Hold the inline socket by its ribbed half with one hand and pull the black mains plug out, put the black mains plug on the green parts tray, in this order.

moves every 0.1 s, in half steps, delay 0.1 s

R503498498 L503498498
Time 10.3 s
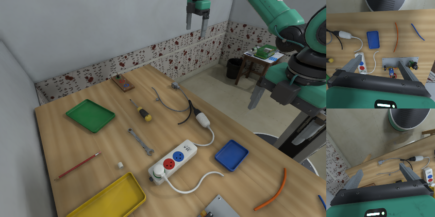C544 R534564445500600500543500410110e602519508 L563574312500600499543499410110e632530251

B504500499
B513499495
B526498490
B539496485
R495502499 B548496482
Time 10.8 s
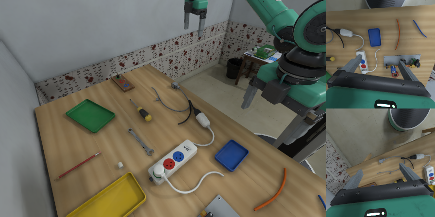C544 R529563446500600500542500409110e599519507 L555573312500600499542499409110e625530250

B553495480
L504498500 B554495480
B551495481
R507496500 B544496483
B535497486
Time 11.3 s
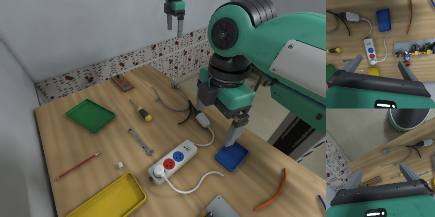C544 R507564447501600500535500406110e583519504 L524574312501600499535499406110e591530245

B523498491
hold
hold
hold
hold
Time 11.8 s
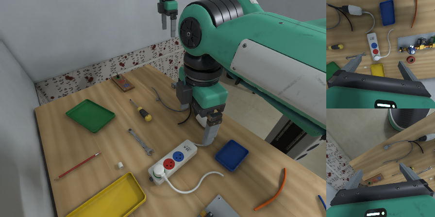C544 R502563449500600500533500406110e577520504 L517573313500600499533499406110e578530244

hold
hold
hold
hold
hold
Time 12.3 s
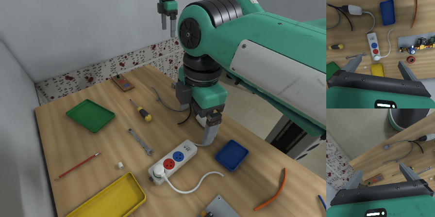C544 R502564449501600500533500406110e577519504 L516574313500600499533499406110e578530244

hold
R504500495500498500500 L503500501500502500500
R512510481499486503500 L512510512499512503500
R521526462499472505500 L520520525499524505500
R530540442497458507500 L529532541500538507500
